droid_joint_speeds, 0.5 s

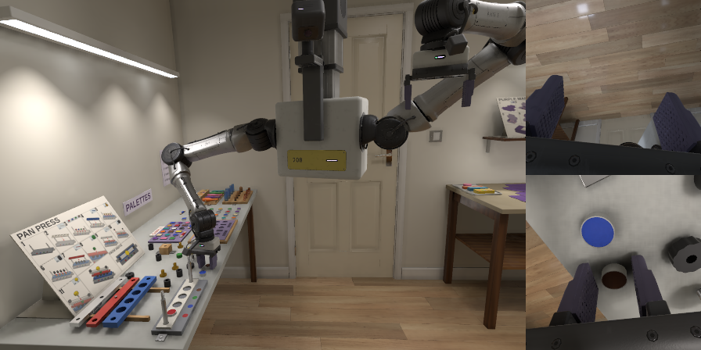R joints 52 75 -108 122 45 -53 55, 258 -376 800, 0 0 -100, 16 -99 0, 38. L joints -3 126 28 120 132 -90 41, 342 336 1348, 0 0 -100, 0 -100 0, 94. Torso joints 572. Base. Camera 1069 288 1333, -88 -44 -19, -44 90 -5

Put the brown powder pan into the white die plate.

[0.00, 0.00, 0.00, 0.00, 0.00, 0.00, 0.00, 0.77, 0.00, 0.00, 0.00, 0.00, 0.00, 0.00, 0.00, 0.00, 0.000, 0.000, 0.000, 0.000]
